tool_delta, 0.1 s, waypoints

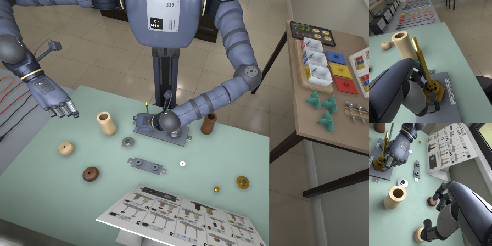R -349 519 371, 0 100 0, 77 0 -63, 29, tips 16 16 107, 16 78 107, 6 43 74, -10 40 66, -21 39 59. L -101 663 442, 4 90 44, 100 0 -8, 17, tips 17 -24 107, 17 -70 108, 6 -43 72, -10 -40 63, -22 -39 57. Base. Camera 711, 7 83 55, 100 -9 0

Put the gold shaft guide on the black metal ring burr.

R499500501500501499501t500499500i500501500m500500500r500500500l500500500 L500500490t500500500i500500500m500500502r500500501l500500500 B500500500
